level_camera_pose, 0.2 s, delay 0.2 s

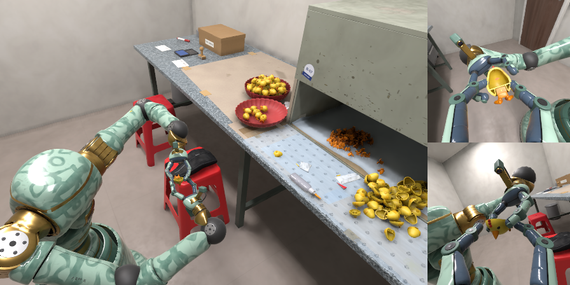R -105 551 518, -57 -24 79, 72 32 62, 37, tips 0 -25 97, 0 23 97. L -107 548 525, 8 33 -94, -99 10 -5, 23, tips 0 17 96, 0 -17 96. Camera 1411, -1 62 79, 100 1 0
R474638380443476579572532562037t500500500i500500500 L473637381508533406401510495023t500500500i500500500

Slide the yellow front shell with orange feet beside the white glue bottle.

R475639377443476579572532562040t500499500i500502500 L474636384509533406401510494009t500489496i500514495
